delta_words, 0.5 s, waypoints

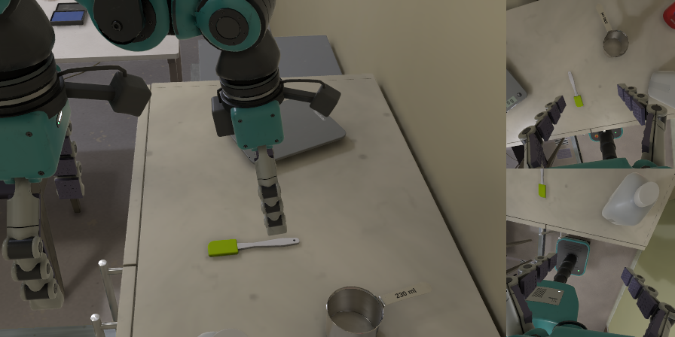R -167 381 341, 0 100 0, 9 0 -100, 116. L 27 495 527, 16 99 2, 8 0 -100, 99. Camera 668, 0 65 76, 100 -1 0

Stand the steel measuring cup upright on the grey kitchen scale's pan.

R right 0 L right 111 down 84 near 85 tipaway 1 tipright 6
